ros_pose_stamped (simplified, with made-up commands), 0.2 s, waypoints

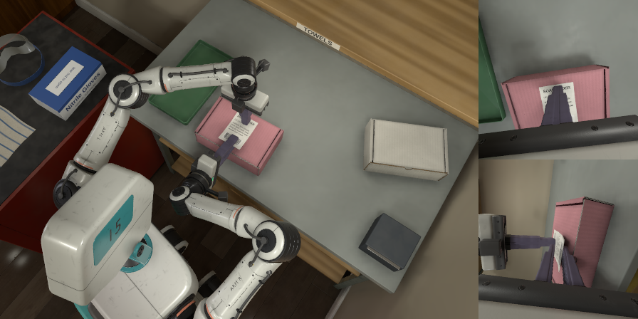R 477 88 90, 91 24 -34, -33 -8 -94, 16. L 561 116 83, 2 -3 -100, 25 -97 4, 0. Base. Camera 145 -285 1204, 26 27 -93, 72 -69 0
right_pose: {position: {x: 0.4767, y: 0.0881, z: 0.0903}, orientation: {x: -0.647, y: 0.500, z: -0.351, w: 0.456}}
right_gripper: {position: 0.0162}
left_pose: {position: {x: 0.5608, y: 0.1161, z: 0.0825}, orientation: {x: 0.992, y: 0.128, z: 0.009, w: 0.017}}
left_gripper: {position: 0.0000}
base: {forward: 0.0000, left: 0.0000, turn_left: 0.000}

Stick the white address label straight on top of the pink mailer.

right_pose: {position: {x: 0.4577, y: 0.0731, z: 0.0948}, orientation: {x: -0.650, y: 0.499, z: -0.350, w: 0.455}}
left_pose: {position: {x: 0.5609, y: 0.1161, z: 0.0780}, orientation: {x: 0.992, y: 0.127, z: 0.003, w: 0.022}}
left_gripper: {position: 0.0004}
base: {forward: 0.0005, left: 0.0001, turn_left: 0.000}
